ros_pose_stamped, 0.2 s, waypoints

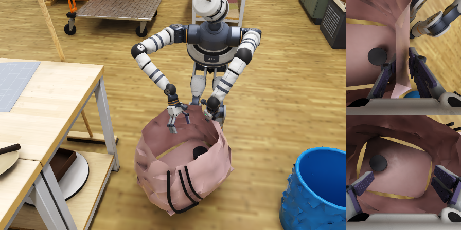R 490 -133 547, 32 33 -89, 83 -54 10, 120. L 374 22 537, -46 -4 -88, -66 68 32, 24. Camera 1678 -3 1631, -76 -11 -64, -14 99 -1
right_pose: {position: {x: 0.4897, y: -0.1326, z: 0.5469}, orientation: {x: -0.848, y: -0.474, z: -0.228, w: 0.068}}
right_gripper: {position: 0.1199}
left_pose: {position: {x: 0.3738, y: 0.0223, z: 0.5369}, orientation: {x: 0.392, y: -0.888, z: -0.078, w: 0.227}}
left_gripper: {position: 0.0238}

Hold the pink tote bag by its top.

right_pose: {position: {x: 0.5098, y: -0.1538, z: 0.5657}, orientation: {x: -0.850, y: -0.471, z: -0.231, w: 0.054}}
left_pose: {position: {x: 0.3613, y: -0.0098, z: 0.4557}, orientation: {x: 0.609, y: -0.758, z: 0.005, w: 0.235}}
left_gripper: {position: 0.0001}
